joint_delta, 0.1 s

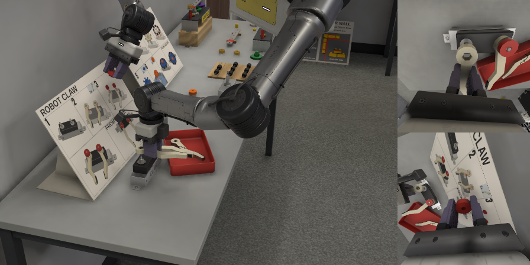R joints 81 48 -108 127 36 -69 -120, 468 -176 291, 53 7 -84, 48 -84 24, 28. L joints 50 19 -87 91 -128 81 19, 431 24 111, 0 0 -100, -82 -57 0, 16. Torso joints 577. Base. Camera 908 1225 898, -40 -77 -49, -89 46 1

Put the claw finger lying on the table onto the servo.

R500500500500500500500472 L498498499494499496497484 B500500500
